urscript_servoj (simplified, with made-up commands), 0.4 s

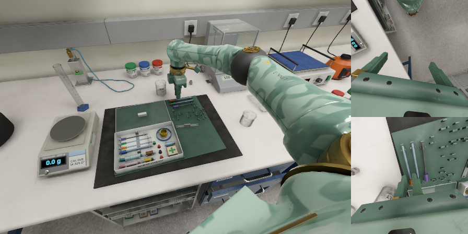R joints 93 35 -97 48 122 -95 -32, 628 -362 55, -1 0 -100, -96 29 1, 14. L joints 147 86 -120 128 -122 129 -149, 342 382 237, 0 -1 -100, -57 82 0, 110. Torso joints 298. Base. Camera 149 -43 507, 57 -37 -73, -54 -84 0
right: servoj([1.6168, 0.6091, -1.6904, 0.8306, 2.1300, -1.6515, -0.5621])
right: rq_move(223)
left: servoj([2.5743, 1.5037, -2.0934, 2.2348, -2.1260, 2.2444, -2.5922])
left: rq_move(0)
set_torso([0.298])
set_base([0.000, 0.000, 0.0000])

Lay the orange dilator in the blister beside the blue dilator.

right: servoj([1.6095, 0.5991, -1.6874, 0.8116, 2.1249, -1.6459, -0.5729])
set_base([0.000, 0.000, -0.0003])
